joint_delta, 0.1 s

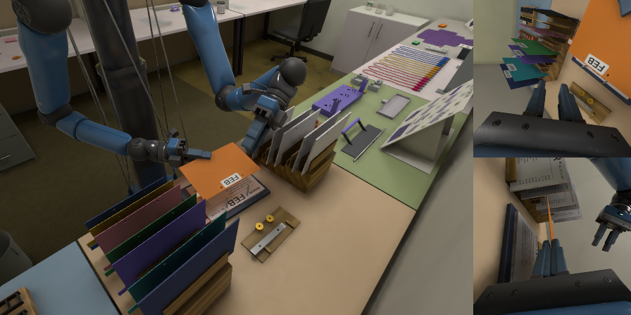R joints -26 -30 117 97 -15 -8, 398 2 96, 76 65 -2, 2 1 100, 4. L joints -3 27 108 54 -108 43, 557 17 239, 13 -78 -61, -10 60 -79, 26. Torso joints 675. Base. Camera 869 -364 656, -50 53 -68, 70 72 5

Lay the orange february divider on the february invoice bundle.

R505506496494495506496 L500500499501500499500 B500500500
